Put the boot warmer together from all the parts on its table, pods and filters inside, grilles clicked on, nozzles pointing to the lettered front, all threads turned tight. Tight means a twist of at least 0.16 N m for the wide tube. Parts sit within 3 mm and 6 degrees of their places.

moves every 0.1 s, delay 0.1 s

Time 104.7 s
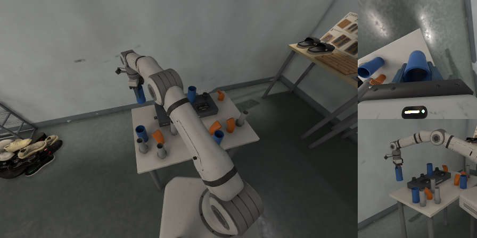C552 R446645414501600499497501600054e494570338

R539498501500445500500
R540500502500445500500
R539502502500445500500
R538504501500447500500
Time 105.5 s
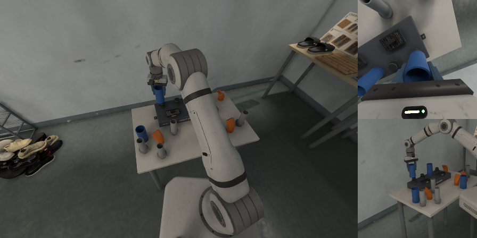C552 R476647415501600500400501505054e510555336

R500499500500499500500
hold
R500499500
hold
hold
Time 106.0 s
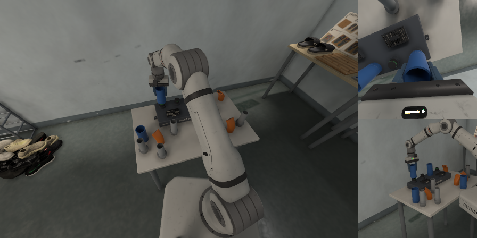C552 R477647415501600499400501498054e511555336

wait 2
R500499499
hold
R500499500
hold
R501501500
R501503499
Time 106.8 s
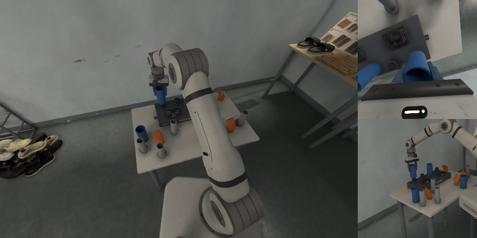C552 R477647415501600499400501498054e511555336

R501504499
R500504499
R500505499
R500505499
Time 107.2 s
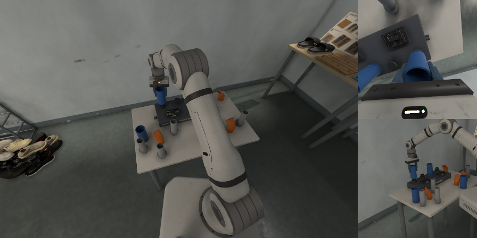C552 R477649415501600500400501498054e511555336

R501505499
R501505500
R500505500
R500505500
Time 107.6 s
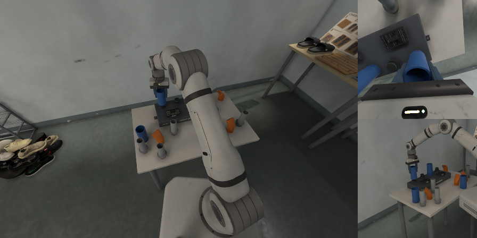C552 R477651414501600499400501498054e510556337

R500505499
R500505500
R500504500
R500504500
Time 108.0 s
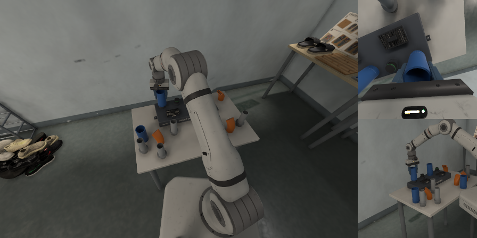C552 R477654414501600499400501498054e510557337

R500504500500505500500
R500504500500513500500
R500503500500519500500
R500502499500521500500
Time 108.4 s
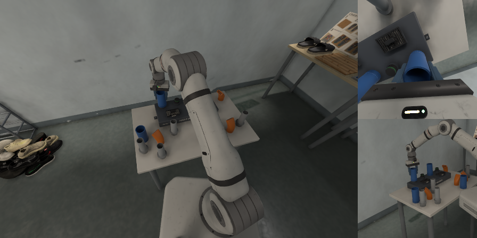C552 R477656414501600499401501511054e510557338

R500502500500522500500
R500502500500522500500
R500503500500521500500
R500504500500521500500
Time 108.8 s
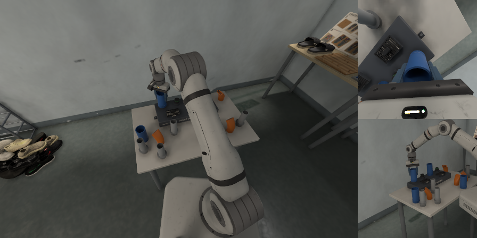C552 R477657414501600499409501542054e510558338

R500503500500524500500
R501501500500530500500
R501501500500539500500
R501501500500547499500
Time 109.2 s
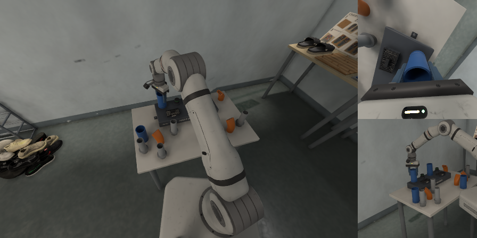C552 R477658414501600499433501574054e510558339

R501501500500553499500
R501501500500555499500
R501502500500555499500
R501502500500555499500
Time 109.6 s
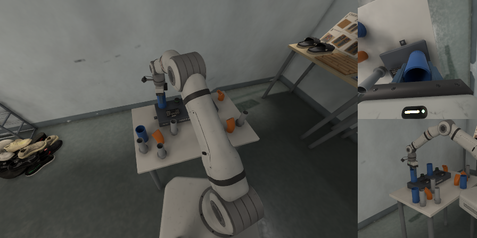C552 R477658414500600500505500600054e510558339

R501502500500555499500
R501502500500555499500
R501502500499555499500
R501502500499555500500
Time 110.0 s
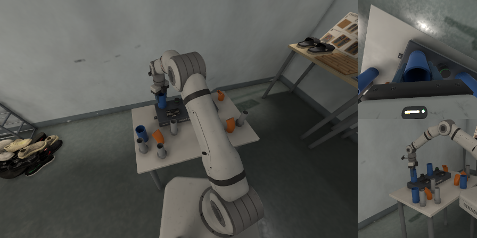C552 R477658415500600500576500565054e510558339

R501502500499555500500
R501502499499555500500
R501502499499555500500
R501502499499555500500
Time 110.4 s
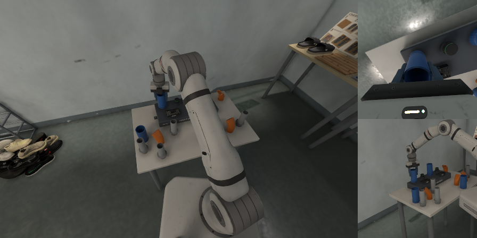C552 R477658414501600500599499490054e510558338

R501502499499555500500
R501502499499555500500
R501502499499555500500
R501502499499555500500
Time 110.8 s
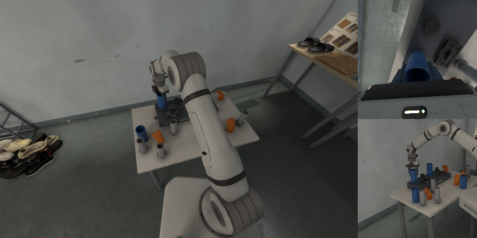C552 R477658414501600500561500421054e510558339

R500502499499555500500
R500502499500555501500
R500502499500555501500
R500502500500556501500
